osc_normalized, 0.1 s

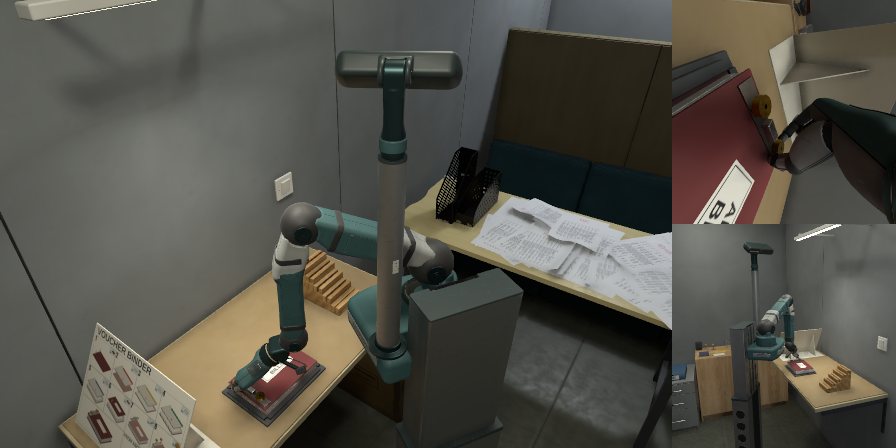R 201 501 65, 57 28 -77, -44 90 0, 11, tips 15 28 124, 16 64 125, 7 45 64. Base. Camera -771 536 1188, 79 -28 -54, -36 -93 -4

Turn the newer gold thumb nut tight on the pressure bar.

[0.002, 0.000, 0.003, -0.035, 0.071, -0.064, 1.00, 0.000, 0.000, 0.000, 0.000, 0.000, 0.000, 0.000, 0.000, 0.000, 0.000, 0.000, 0.000]
